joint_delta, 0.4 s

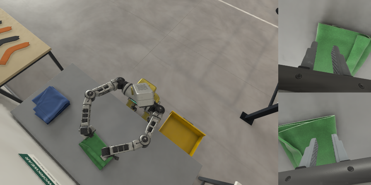R joints 105 20 -99 63 104 -94 -43, 553 -127 880, 1 -1 -100, -100 7 -1, 30. L joints 102 13 -95 54 100 -96 -53, 570 102 879, 1 1 -100, 100 -6 1, 30. Torso joints 239. Base. Camera 507 267 2217, -37 -21 -91, -61 79 6

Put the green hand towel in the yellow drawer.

R497491501483503498591530 L498486501475498497583530 B500500500
